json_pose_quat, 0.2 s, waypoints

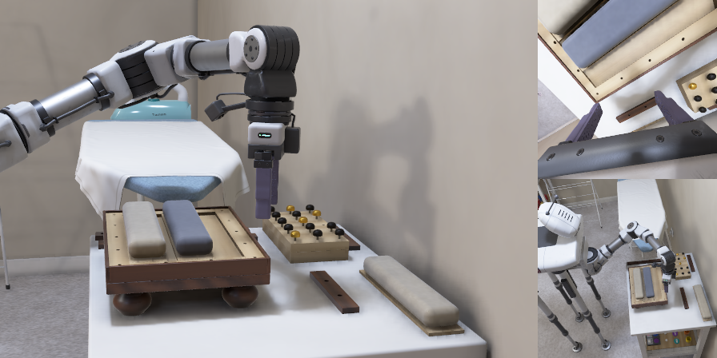R 706 -205 137, -1 -3 -100, 34 94 -3, 91. Base. Camera 464 -1185 384, 24 95 -20, 97 -24 2
{"arm": {"position": [0.706, -0.205, 0.137], "rotation": [0.003, -0.172, -0.985, 0.015], "gripper": 0.091}, "base": [0.000, 0.000, 0.000]}

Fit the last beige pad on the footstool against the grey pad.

{"arm": {"position": [0.721, -0.206, 0.130], "rotation": [0.000, -0.086, -0.996, 0.018]}}
